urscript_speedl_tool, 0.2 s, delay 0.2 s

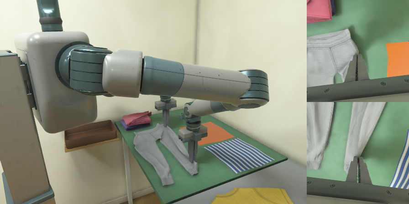R 170 593 847, 1 100 0, 92 -1 39, 4. L 64 575 1201, 1 100 1, 92 -1 39, 3. Base. Camera 1414, -1 33 94, 100 3 0

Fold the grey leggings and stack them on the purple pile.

speedl(in_tool([-0.006, -0.083, -0.060, -0.31, -0.01, -0.01]), a=5) # right
rq_move(242) # right
speedl(in_tool([-0.004, -0.102, -0.084, -0.20, 0.13, 0.00]), a=5) # left
rq_move(255) # left
set_base([0.000, 0.000, 0.00])
